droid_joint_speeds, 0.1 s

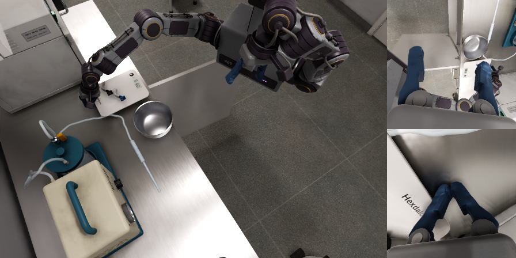R joints 124 29 -3 58 17 -37 77, 534 -491 928, 34 -20 -92, 80 -45 39, 0. L joints 158 1 40 42 -41 -115 -60, 348 62 1313, 19 -10 -98, 72 -66 20, 72. Torso joints 416. Base. Camera 751 154 1825, -36 -22 -91, -54 84 2

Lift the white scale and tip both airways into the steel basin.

[0.36, 0.05, -0.05, 0.60, 0.09, 0.31, -0.01, 1.00, -0.01, 0.00, 0.00, -0.01, 0.01, -0.01, -0.01, 0.00, 0.000, 0.000, 0.000, 0.00]
